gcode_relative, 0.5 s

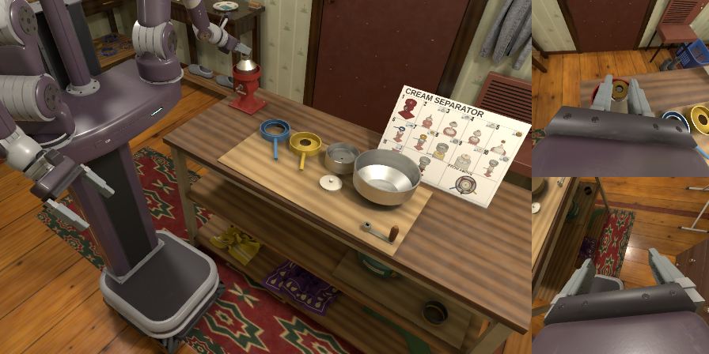R 268 -252 310, 64 24 -73, 35 -94 0, 94. L -10 690 273, 28 79 -55, 94 -35 -1, 29. Base. Camera 900 -514 933, -41 61 -68, 83 56 1

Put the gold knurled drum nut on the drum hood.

T2 G91 G1 X0.3 Y0.2 Z0.4 A0.0 B0.0 C0.0 S42.2
